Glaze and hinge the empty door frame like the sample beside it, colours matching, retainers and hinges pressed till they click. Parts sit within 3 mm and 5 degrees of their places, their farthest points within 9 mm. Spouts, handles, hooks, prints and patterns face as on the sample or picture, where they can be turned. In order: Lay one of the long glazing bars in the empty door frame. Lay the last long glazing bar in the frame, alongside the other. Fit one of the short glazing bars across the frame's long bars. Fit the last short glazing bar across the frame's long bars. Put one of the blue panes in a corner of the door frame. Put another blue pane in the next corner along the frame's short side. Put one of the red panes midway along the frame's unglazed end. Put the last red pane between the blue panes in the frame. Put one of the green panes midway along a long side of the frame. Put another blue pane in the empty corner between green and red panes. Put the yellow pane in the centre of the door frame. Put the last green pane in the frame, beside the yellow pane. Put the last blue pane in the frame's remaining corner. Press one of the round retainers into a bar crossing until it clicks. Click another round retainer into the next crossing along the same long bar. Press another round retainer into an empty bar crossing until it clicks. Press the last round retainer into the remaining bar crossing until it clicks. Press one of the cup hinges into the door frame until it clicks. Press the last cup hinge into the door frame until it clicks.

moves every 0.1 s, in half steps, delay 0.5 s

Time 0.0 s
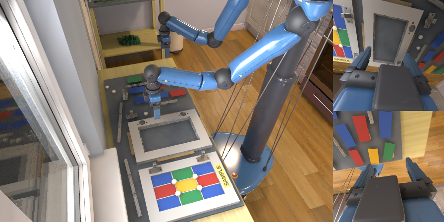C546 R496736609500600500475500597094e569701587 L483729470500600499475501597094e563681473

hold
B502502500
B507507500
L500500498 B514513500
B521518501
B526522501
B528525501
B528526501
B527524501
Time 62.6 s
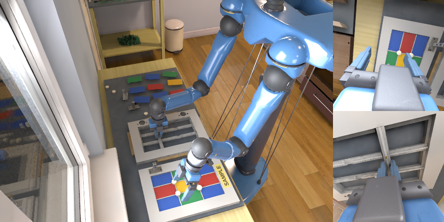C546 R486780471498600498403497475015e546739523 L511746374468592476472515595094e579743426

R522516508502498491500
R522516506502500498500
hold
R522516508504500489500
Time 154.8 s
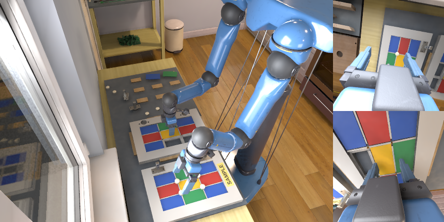C546 R502775480500600501473499596061e559730532 L511730374468592476472515595094e579727426

R502494624500510502500
R501492626500512502500
R501492626501512504500
R501494626503512504500
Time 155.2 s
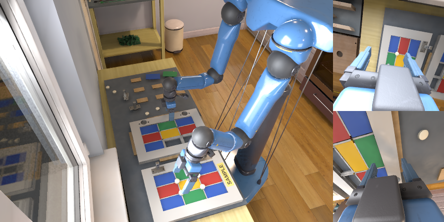C546 R502772507500600500479500598071e568734544 L511730374468592476472515595094e579727426

R501494626503512504500
R499492627503512504500
R499492627502512502500
R499492629502512502500
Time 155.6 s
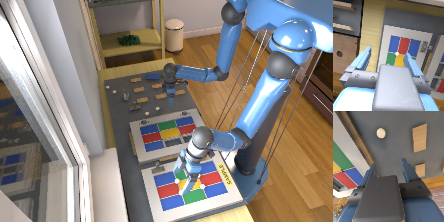C546 R502771534498600500487500599071e577735551 L511730374468592476472515595094e579727426

R499494629504510501500
R501494626504510501500
R501492626504508499500
R500494624502508498500
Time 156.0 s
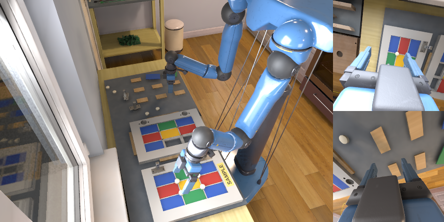C546 R503769562496600500496500600071e581735552 L511730374468592476472515595094e579727426

R500504604499506496500
R501514577499504494500
R502518542499502494500
R501514516499500496500
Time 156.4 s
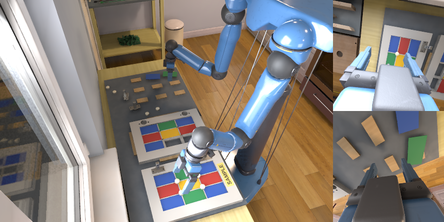C546 R503768589495600502504499600071e575735554 L511730374468592476472515595094e579727426

R500508502500500498500
hold
hold
hold
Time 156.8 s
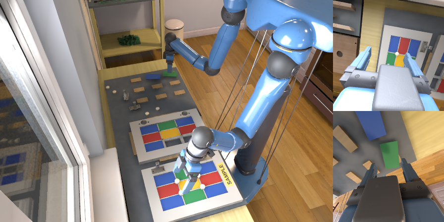C546 R503769609499600500508500600071e566733562 L511730374468592476472515595094e579727426

R500512502
R500526500
R500538500
R500542500500502500500
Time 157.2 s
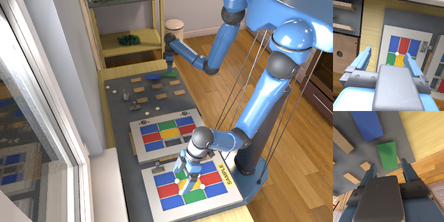C546 R503771610500600500508500600071e565733564 L511730374468592476472515595094e579727426

R500534500
R500520500
R500508500
R500502500
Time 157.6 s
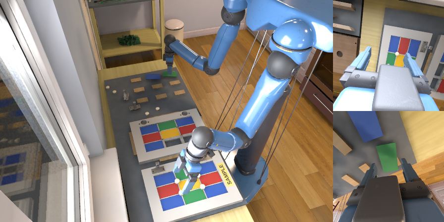C546 R503775610500600500508500600071e565733563 L511730374468592476472515595094e579727426

hold
R500500500500500500460
R500498500500500500460
R500498500500500500460
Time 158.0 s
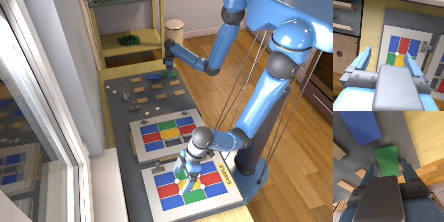C546 R503781610500600500509500600071e566733563 L511730374468592476472515595094e579727426

R500500500500500500460
R500500500500500500490
R500500500500500500490
R500500500500500500490
hold
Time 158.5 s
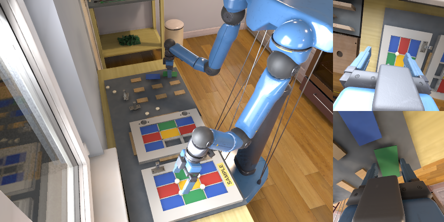C546 R503781610500600500509500600065e566733562 L511730374468592476472515595094e579727426

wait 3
R502484487
R502470469500498500500
R502472430500496500500
R501480392498496500500
R503488373498494498500
R504492369496492499500
